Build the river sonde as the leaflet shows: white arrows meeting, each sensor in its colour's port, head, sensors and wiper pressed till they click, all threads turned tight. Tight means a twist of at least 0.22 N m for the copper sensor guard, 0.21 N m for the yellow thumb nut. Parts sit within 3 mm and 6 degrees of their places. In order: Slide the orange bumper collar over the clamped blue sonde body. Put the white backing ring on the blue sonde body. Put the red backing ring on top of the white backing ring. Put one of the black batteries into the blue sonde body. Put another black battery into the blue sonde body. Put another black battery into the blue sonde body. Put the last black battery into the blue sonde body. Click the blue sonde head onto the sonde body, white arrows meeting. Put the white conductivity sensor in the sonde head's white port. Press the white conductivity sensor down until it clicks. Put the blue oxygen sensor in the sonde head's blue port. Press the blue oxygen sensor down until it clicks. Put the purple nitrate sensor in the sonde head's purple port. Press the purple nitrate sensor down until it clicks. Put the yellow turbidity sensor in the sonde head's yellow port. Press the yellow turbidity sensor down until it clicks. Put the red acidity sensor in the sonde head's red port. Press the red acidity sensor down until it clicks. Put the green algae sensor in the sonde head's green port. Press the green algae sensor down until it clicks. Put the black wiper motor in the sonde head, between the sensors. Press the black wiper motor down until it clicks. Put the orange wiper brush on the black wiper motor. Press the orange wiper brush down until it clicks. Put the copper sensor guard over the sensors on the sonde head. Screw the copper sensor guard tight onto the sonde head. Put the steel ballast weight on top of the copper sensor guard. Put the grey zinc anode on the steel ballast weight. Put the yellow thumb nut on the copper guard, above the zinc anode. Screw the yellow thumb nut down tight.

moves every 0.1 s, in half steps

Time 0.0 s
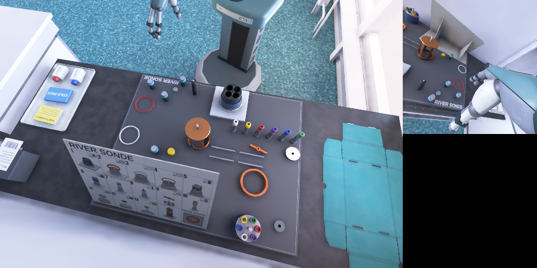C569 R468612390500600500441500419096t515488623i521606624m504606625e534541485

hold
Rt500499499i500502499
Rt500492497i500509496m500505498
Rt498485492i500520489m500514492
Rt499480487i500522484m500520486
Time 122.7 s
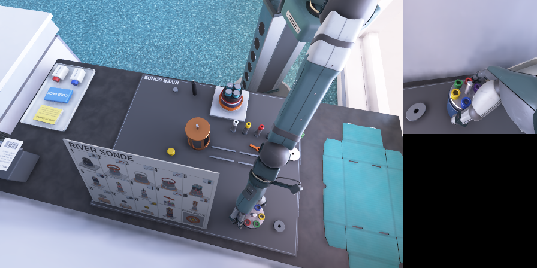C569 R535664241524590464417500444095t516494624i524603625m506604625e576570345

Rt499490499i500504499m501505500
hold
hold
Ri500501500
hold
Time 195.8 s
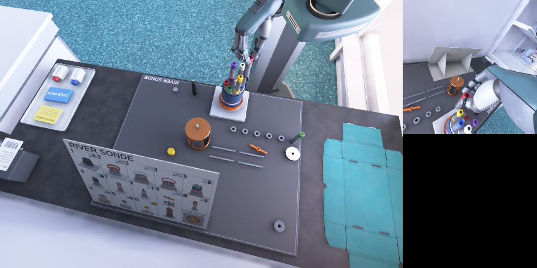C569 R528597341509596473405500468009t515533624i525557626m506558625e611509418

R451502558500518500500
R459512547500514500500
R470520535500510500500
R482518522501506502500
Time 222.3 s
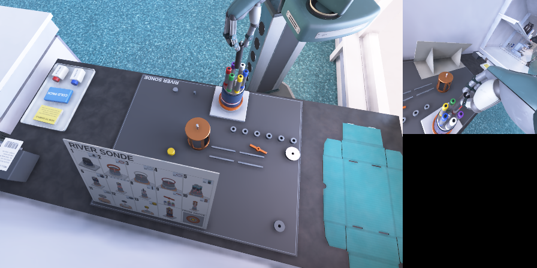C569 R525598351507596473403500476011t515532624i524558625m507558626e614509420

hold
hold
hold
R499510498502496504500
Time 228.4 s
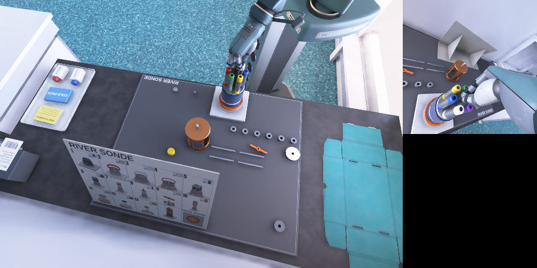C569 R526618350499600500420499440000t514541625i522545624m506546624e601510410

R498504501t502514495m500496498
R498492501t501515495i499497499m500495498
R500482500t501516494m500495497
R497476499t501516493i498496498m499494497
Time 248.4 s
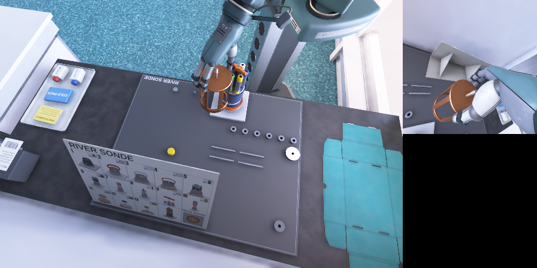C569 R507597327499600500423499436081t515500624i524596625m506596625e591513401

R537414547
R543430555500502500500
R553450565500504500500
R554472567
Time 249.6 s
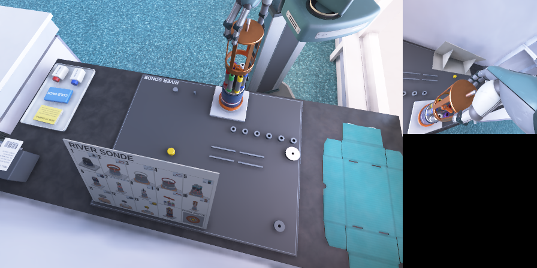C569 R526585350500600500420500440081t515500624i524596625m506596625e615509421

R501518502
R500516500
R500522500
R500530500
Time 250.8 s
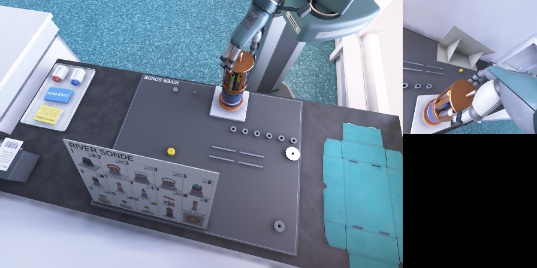C569 R526611350500600500420500440081t515500624i524596625m506596625e605509414

R500510500
hold
hold
R500500500496508497500
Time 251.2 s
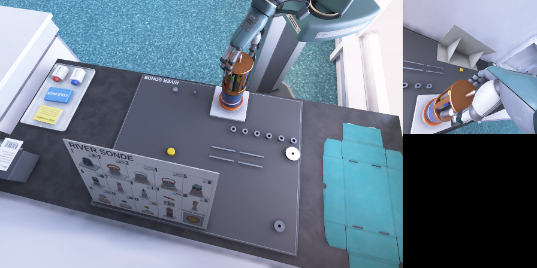C569 R526612350500600500420500440081t515500624i524596625m506596625e605509413

R498500501490516494500
R497502504487520493500
R497502504487522493500
R497500504487524491500
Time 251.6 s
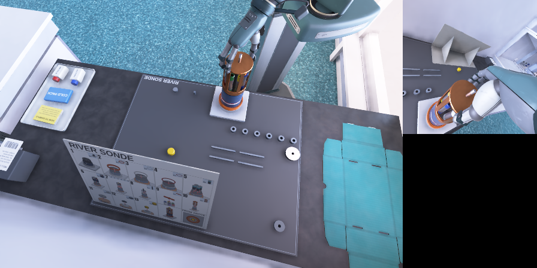C569 R526613350504600492412500452081t514500624i524595625m506596625e605509414

R497502504485524492500
R497502504484522495500
R497500504484522495500
R497500504484522495500
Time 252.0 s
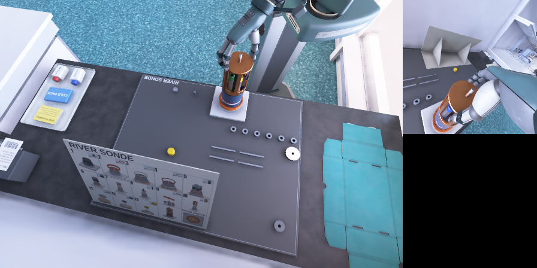C569 R526613350507598479405500468081t515500624i524595625m506596625e606509414

R499502503484522495500
R500502504484520495500
R499502503487516497500
R499500503493510499500
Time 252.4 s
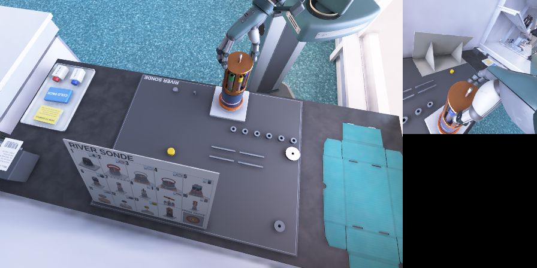C569 R526613350506594467402500482081t515500624i524595625m506595625e607509415

R498500501497504499500
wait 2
Rt501511501i499495501m500495500
Rt499500500i500501500m500499500
Rt500498500i500502500m500502500
R500496500t500497500i500504500m500505500
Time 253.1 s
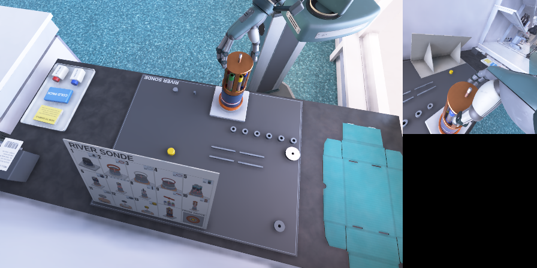C569 R525613351506594466401500483084t515497624i525596625m506596625e607509415

R500488500t500491499i500510499m500511500
R499482498501498502500t501488498
R492486497506490504500t501492499
R484490495514484506500t500498500i499501500
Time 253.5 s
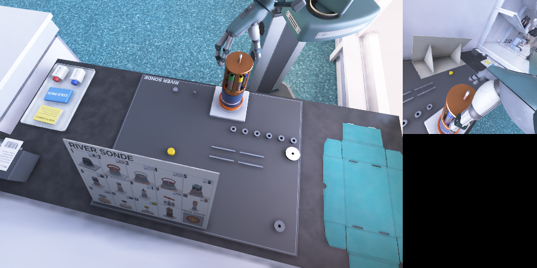C569 R525610350505595468402499480096t515486622i525606624m506606625e608509416

R481492494517480507500
R482494495516478510500
R484492495515478513500
R484492495515478513500
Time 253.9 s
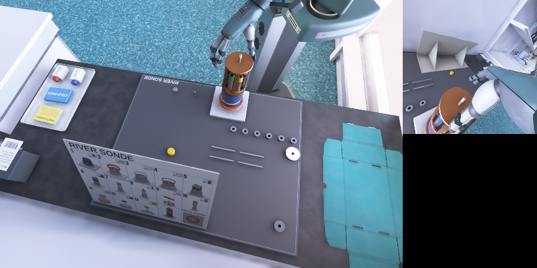C569 R521608350502598481407495465096t515488623i524606624m506607625e605509414

R484494495515478513500
R486494494513478513500
R487494495513480513500
R489494496512480512500
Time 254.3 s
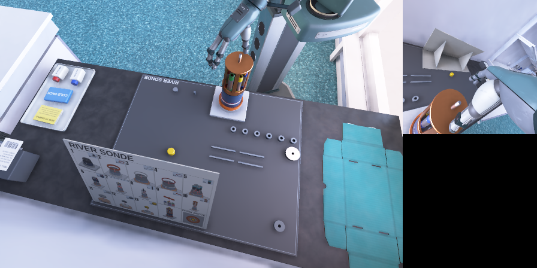C569 R517607349495600491414491449096t515488623i524606624m506607625e604509413

R492504497508488507500
R497514499502496504500
R500516500
R500510500
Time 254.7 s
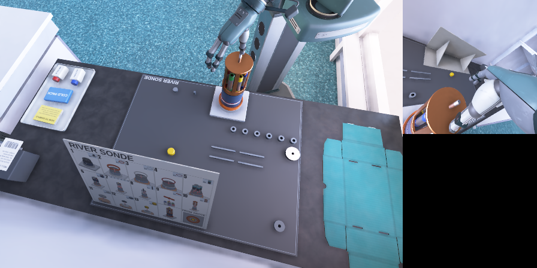C569 R516609349492600494418490444096t515488623i524606624m506607625e602509412

R500506500
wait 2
R500504500
R500506500t501500500
hold
Rt501501500
hold
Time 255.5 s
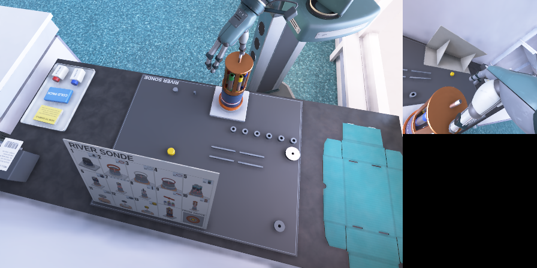C569 R516610349492600495418491444096t515487623i524606624m506607625e601509412

hold
hold
R515506490498496501500t501502501
R527508478498492501500
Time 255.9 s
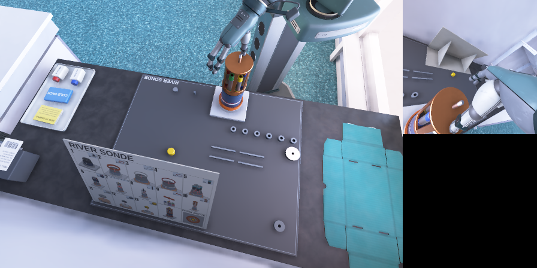C569 R518610347493600495419491442096t514487623i524606624m506607625e602509412

R528508471498490501500
R522508464498490501500
R512508461498492501500t504502500
R502508459498492501500t505503501
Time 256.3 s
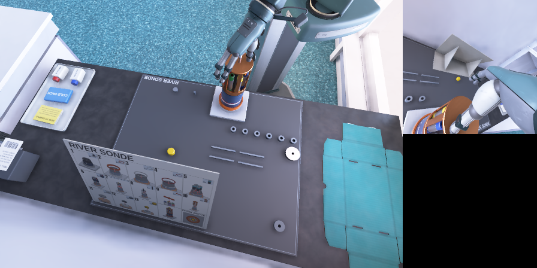C569 R521610340493600494423491437096t513485622i524606624m506607625e601510410

R492508462t505504501
R483508466t505506502
R474508475t503507502
R469508482t502508502
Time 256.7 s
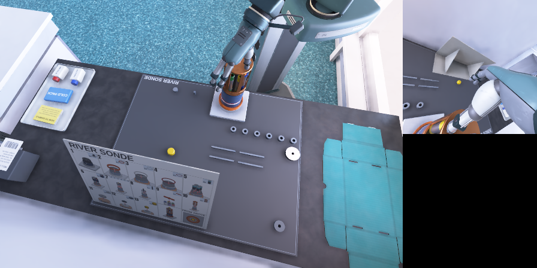C569 R517610334494600495424492436096t519485622i524606624m506607625e597511406

R462508492497504504500t500509502
R462508501497504504500t498508501
R477508503t496506501
R491510500497500504500t495504500
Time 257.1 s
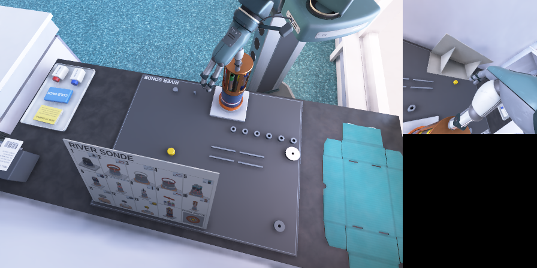C569 R512610334494600495422492438096t518489623i524606624m506607625e593512403

hold
Rt496505501
hold
Rt496505501
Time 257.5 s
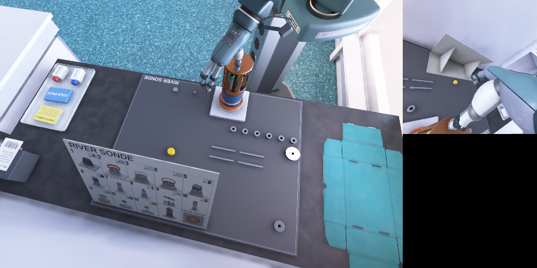C569 R511610333493600495422492438096t518489622i524606624m506607625e593512403

Rt495505501
R492510506497502504500
R478508515497506504500t495505501
R475508526499506503500t494505501
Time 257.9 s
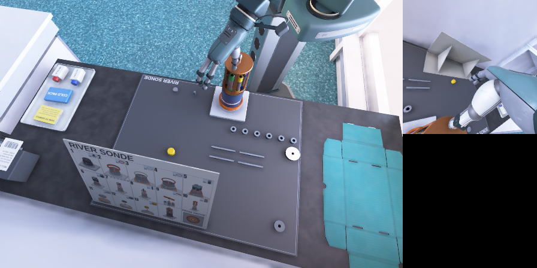C569 R508610336493600494420491441096t517491623i524606624m506607625e592512403

R478508533499508503500
R485508537499508503500t493503500
R495508538499506503500
R504508540499506503500t496501500
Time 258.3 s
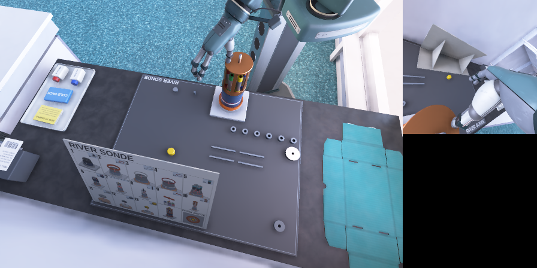C569 R506610343493600495417491445096t514494623i524606624m506607625e593512406

R514506538499504503500
R522506531
R529508523t499500500
R534508514499498503500t500499500
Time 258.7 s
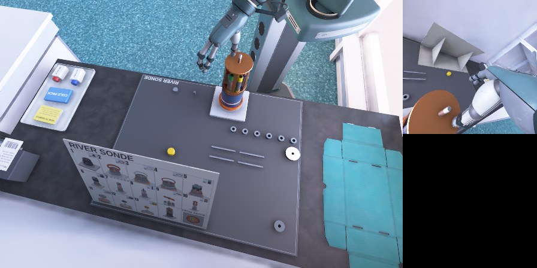C569 R511610349492600495416491446096t513495624i524606624m506607625e598510409

R538508504499494503500
R532508497t501498499
Rt502498499
Rt503498500
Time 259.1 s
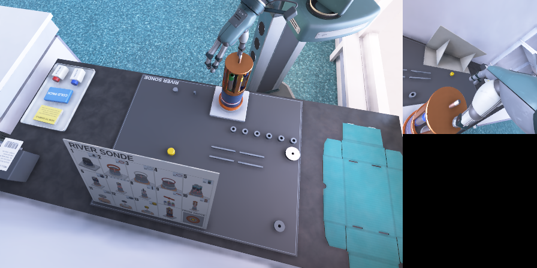C569 R516610349492600495418490444096t513495623i524606624m506607625e601509412

R502508499t504498500
hold
Rt504499500
hold
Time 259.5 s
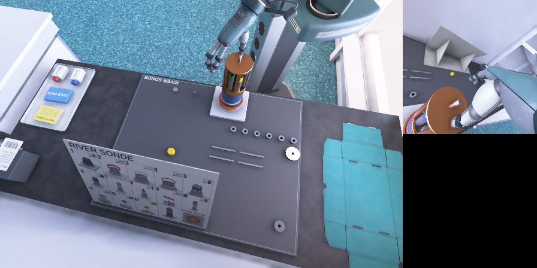C569 R516610349492600495418491444096t515493623i524606624m506607625e601509411

R502508499
R512508492500496500500t503500500
R524506481500492500500t504500500
R528506471499490503500
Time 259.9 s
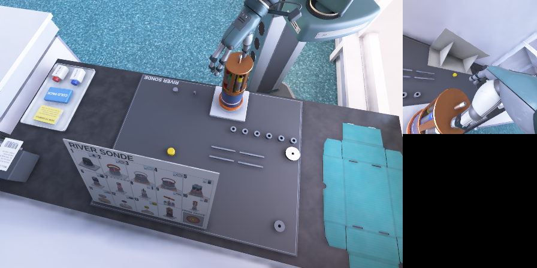C569 R519610346493600495420491441096t515493623i524606624m506607625e602509411

R525506465497490504500t504500501
R514508462498492501500
R505510460498494501500
R495510462498496501500t505500500
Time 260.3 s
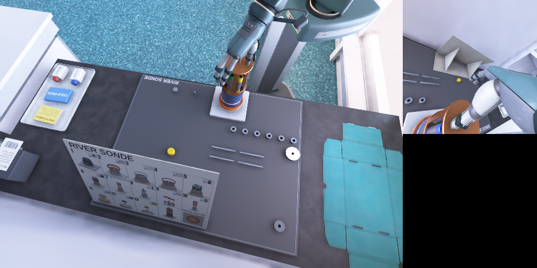C569 R521610338493600495424491436096t513491623i524606624m506607625e600510409

R486510467498498501500t506501500
R476508474
R469508482t506502500
R464508491496504502500
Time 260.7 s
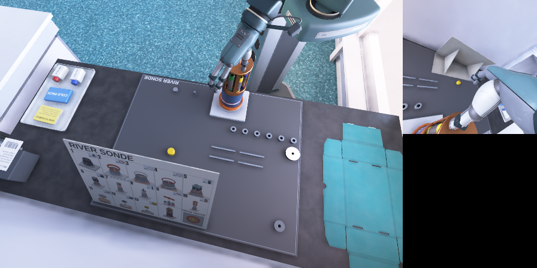C569 R516610333493600495424492435096t517489623i524606624m506607625e596511405

R462508501496506502500
R470506504497506504500
Rt500504501
Rt499504501
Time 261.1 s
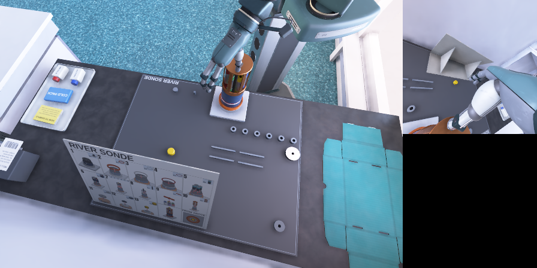C569 R512610333493600495422491438096t520488622i524606624m506607625e593512403

Rt498504501
Rt497504501
hold
Rt496504501
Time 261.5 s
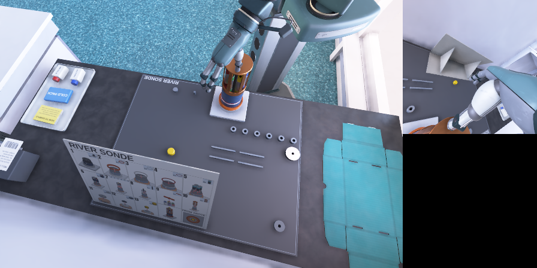C569 R511610333493600494422491438096t519488622i524606624m506607625e593512403

R494506505498502501500t495504500
R480506514498504501500
R472506525499506503500t494504500
R476506532499508503500t494503500
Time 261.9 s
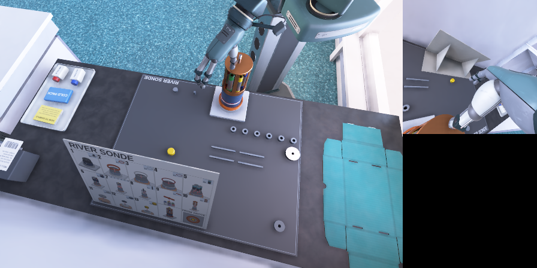C569 R507610337493600495420491441096t518491622i524606624m506607625e592512404

R485504537499508503500t494502500
R493504539499508503500t494502500
R502504539499506503500
R512504538501504502500
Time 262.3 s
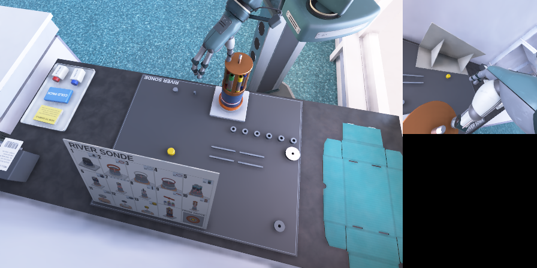C569 R507610345492600494416490446096t514493622i524606624m506607625e593511406

R522504531t497500500
R529504523
R534504514t499499500
R538506504500496500500t500498500
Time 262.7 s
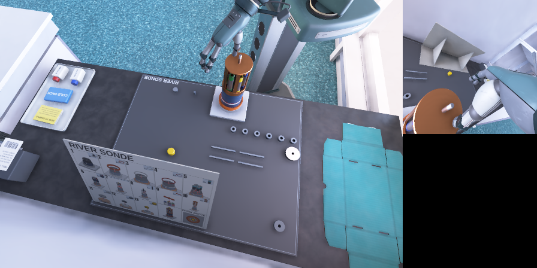C569 R513610349492600495417490446096t512495623i524606624m506607625e599510410

R532506497500496500500t502498500
Rt503498500
R506506499t504498500
hold
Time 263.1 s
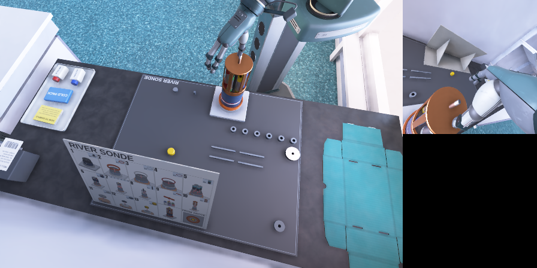C569 R516610349492600495417491444096t513494623i524606624m506607625e601510411

Rt504498500
Rt504498500
Rt504499500
R502504499t504499500
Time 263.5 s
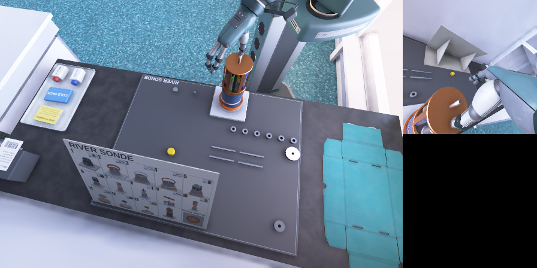C569 R516610349493600495418491444096t515493623i524606624m506607625e601510411

R513504491499496503500
R526506480499492503500
R528506471500490500500
R522508464500490500500
